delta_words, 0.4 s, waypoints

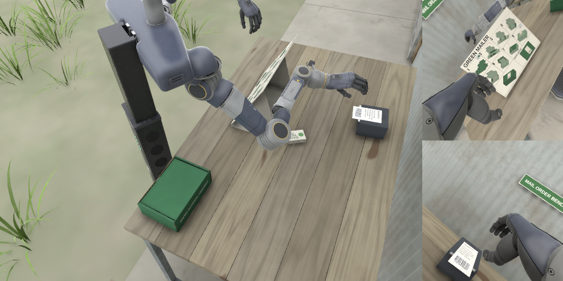R 501 899 975, 66 74 -10, 73 -67 -11, 44, tips 15 17 124, 21 76 125, 4 76 125, -13 77 122, -28 79 109. L 107 859 1431, 0 100 0, -59 0 81, 42, tips 15 -18 125, 21 -75 125, 4 -76 125, -13 -76 121, -27 -78 109. Base. Camera 1922, -7 76 64, 100 9 0

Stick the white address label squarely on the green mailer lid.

R left 1 down 78 away 15 tipaway 0 open 1t500500500i500500500m500500500r500500500l500500500 L right 1 tipaway 0 close 1t500500500i500500500m500500500r500500500l500500500 B500500500
